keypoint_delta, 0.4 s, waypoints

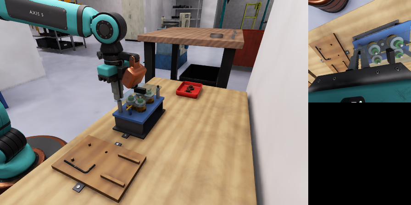R -128 267 519, 0 100 1, 53 -1 85, 8. Camera 412, 0 49 87, 100 0 0

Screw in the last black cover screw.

R501500500494500525504501473
